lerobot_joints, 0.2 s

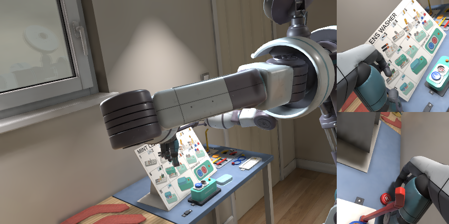R joints 60 18 -25 53 66 -76 -76, 848 -177 36, 10 2 -99, 20 98 4, 22, tips 24 29 133, 25 88 136, 9 54 93. L joints 113 77 -118 136 48 -47 49, 508 250 219, 0 0 -100, -90 43 0, 20, tips 24 -30 133, 25 -86 135, 9 -54 93. Torso joints 533. Base. Camera -361 1078 740, 69 -68 -24, -72 -68 -14
{"right_j1.pos": 60.2, "right_j2.pos": 18.0, "right_j3.pos": -25.2, "right_j4.pos": 53.3, "right_j5.pos": 66.4, "right_j6.pos": -75.7, "right_j7.pos": -76.2, "right_grip.pos": 18, "right_thumb_x.pos": 23.9, "right_thumb_y.pos": 28.8, "right_thumb_z.pos": 133.4, "right_index_x.pos": 24.9, "right_index_y.pos": 87.8, "right_index_z.pos": 135.5, "right_middle_x.pos": 8.6, "right_middle_y.pos": 54.4, "right_middle_z.pos": 93.1, "left_j1.pos": 112.8, "left_j2.pos": 76.6, "left_j3.pos": -118.3, "left_j4.pos": 135.8, "left_j5.pos": 48.2, "left_j6.pos": -46.7, "left_j7.pos": 49.3, "left_grip.pos": 17, "left_thumb_x.pos": 24.3, "left_thumb_y.pos": -30.1, "left_thumb_z.pos": 133.4, "left_index_x.pos": 25.3, "left_index_y.pos": -86.4, "left_index_z.pos": 135.5, "left_middle_x.pos": 8.7, "left_middle_y.pos": -54.0, "left_middle_z.pos": 92.8, "t1.pos": 532.7, "forward.pos": 0.0, "left.pos": 0.0, "turn_left.pos": 0.0}

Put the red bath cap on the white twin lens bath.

{"right_j1.pos": 60.0, "right_j2.pos": 17.7, "right_j3.pos": -25.4, "right_j4.pos": 52.3, "right_j5.pos": 66.2, "right_j6.pos": -75.0, "right_j7.pos": -77.0, "right_grip.pos": 18, "right_thumb_x.pos": 23.9, "right_thumb_y.pos": 28.6, "right_thumb_z.pos": 133.4, "right_index_x.pos": 24.9, "right_index_y.pos": 87.9, "right_index_z.pos": 135.5, "right_middle_x.pos": 8.6, "right_middle_y.pos": 54.4, "right_middle_z.pos": 93.2, "left_j1.pos": 112.8, "left_j2.pos": 76.6, "left_j3.pos": -118.3, "left_j4.pos": 135.8, "left_j5.pos": 48.2, "left_j6.pos": -46.7, "left_j7.pos": 49.3, "left_grip.pos": 16, "left_thumb_x.pos": 24.2, "left_thumb_y.pos": -29.6, "left_thumb_z.pos": 133.4, "left_index_x.pos": 25.3, "left_index_y.pos": -86.3, "left_index_z.pos": 135.5, "left_middle_x.pos": 8.8, "left_middle_y.pos": -54.1, "left_middle_z.pos": 92.2, "t1.pos": 532.7, "forward.pos": 0.1, "left.pos": 0.0, "turn_left.pos": 0.0}
